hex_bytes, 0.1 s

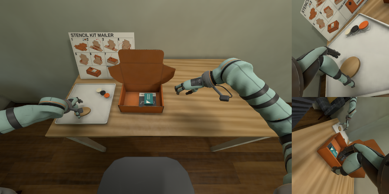R 180 391 303, -6 96 26, -99 -8 6, 30, tips 13 18 104, 18 61 105, 3 61 105. L -373 509 279, -6 100 -2, 27 0 -96, 81, tips 12 10 103, 18 -89 104, 4 -89 105. Base. Head 0 46. Camera 1336, 0 82 58, 100 0 0

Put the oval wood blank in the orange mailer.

8008008008008008009E88008008008008008008008008008057FA83D7FC80E80E00080080080080781E80A800813800800800800800800
